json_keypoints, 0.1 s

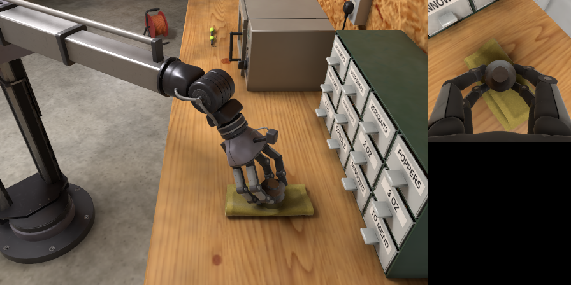R 1141 239 34, 58 13 -80, 21 -98 0, 40, tips 19 -27 146, 18 29 146, -18 27 147, -18 -25 146. Camera 1430 -219 608, -54 54 -64, 71 71 0
{"arm": {"points": [1071.2, 224.1, 130.5, 1135.0, 268.7, 34.3, 1147.7, 209.6, 34.3], "thumb": [18.9, -27.4, 146.2], "index": [18.4, 29.1, 146.4], "middle": [-18.4, 26.9, 146.6], "ring": [-18.4, -25.1, 146.1]}}

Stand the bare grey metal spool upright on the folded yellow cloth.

{"arm": {"points": [1071.6, 224.4, 130.1, 1136.7, 262.4, 33.8, 1146.6, 216.5, 33.8], "thumb": [18.9, -28.9, 145.2], "index": [18.4, 26.1, 144.9], "middle": [-18.4, 24.5, 144.6], "ring": [-18.4, -24.6, 144.6]}}
